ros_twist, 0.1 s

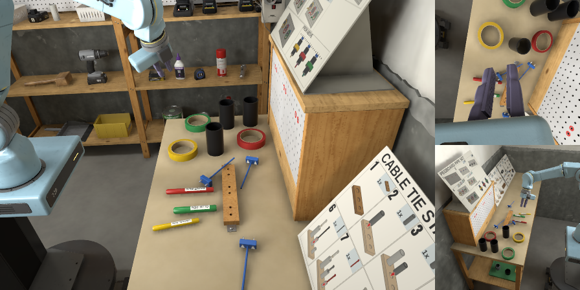R 559 75 321, 13 43 -90, 81 47 34, 16. Camera 706 -762 643, -2 82 -57, 100 -1 -5

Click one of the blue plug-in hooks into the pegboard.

twist: {linear: {x: 0.141, y: -0.088, z: -0.179}, angular: {x: 0.38, y: 0.25, z: -0.57}}
gripper: {position: 0.016}
